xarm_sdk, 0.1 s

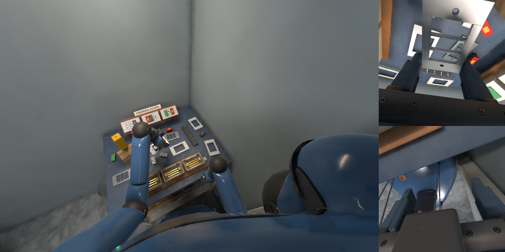R 270 -200 24, 0 0 -100, 0 -100 0, 94. L 528 13 145, 26 -30 -92, 90 43 12, 63. Base. Camera 103 -22 776, 60 -18 -78, -28 -96 0
right.set_servo_cartesian([270.5, -200.5, 24.2, -180.0, 0.0, 0.0])
right.set_gripper_position(850)
left.set_servo_cartesian([528.5, 12.9, 144.7, 172.6, 22.4, 112.6])
left.set_gripper_position(568)
base.move(0.0, 0.0, 0.0)

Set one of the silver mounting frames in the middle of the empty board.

right.set_servo_cartesian([270.5, -200.3, 24.1, -180.0, 0.0, 0.0])
left.set_servo_cartesian([482.1, 0.7, 119.7, 174.9, 20.2, 108.9])
left.set_gripper_position(479)
base.move(0.1, -0.1, 0.0)
